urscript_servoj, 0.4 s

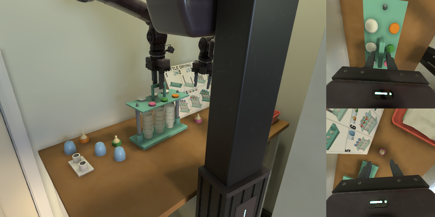R joints -16 -4 14 114 -9 -90 45, 389 -292 210, 13 -3 -99, -76 -64 -9, 53. L joints 83 5 -110 93 -69 -8 100, 381 -34 258, 1 0 -100, -98 -22 -1, 32. Torso joints 944. Base. Camera -421 394 556, 79 -45 -41, -50 -87 -1
servoj([-0.2757, -0.0757, 0.2408, 1.9891, -0.1550, -1.5631, 0.7791]) # right
rq_move(131) # right
servoj([1.4550, 0.0955, -1.9201, 1.6256, -1.2127, -0.1433, 1.7462]) # left
rq_move(181) # left
set_torso([0.944])
set_base([0.000, 0.000, 0.0000])

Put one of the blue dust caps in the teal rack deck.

servoj([-0.2760, -0.0751, 0.2398, 1.9895, -0.1548, -1.5634, 0.7800]) # right
servoj([1.5097, 0.1371, -1.8757, 1.7010, -1.2643, -0.1078, 1.7400]) # left
rq_move(144) # left
set_base([0.000, 0.000, -0.0002])
